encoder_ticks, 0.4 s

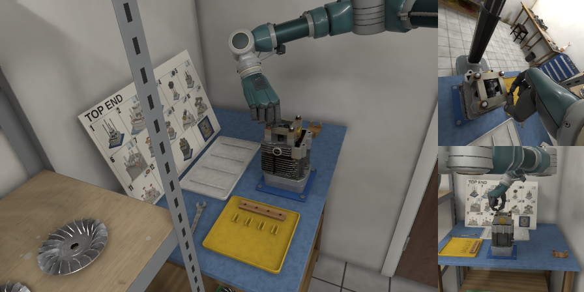R joints 85 40 -96 66 127 -94 -111, 534 -183 1008, -4 2 -100, -71 70 5, 2, tips 18 34 106, 19 58 108, 7 44 66, -10 42 59, -21 41 54. Torso joints 785. Base. Camera 307 493 1443, 41 -72 -57, -90 -43 -10
3012,2502,953,2796,3492,974,787,2,18,34,106,19,58,108,7,44,66,-10,42,59,-21,41,54,785,0,0,2048

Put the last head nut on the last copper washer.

3036,2696,914,3049,3479,1392,1278,0,18,38,105,19,55,107,7,44,66,-10,41,60,-21,41,54,781,0,0,2048
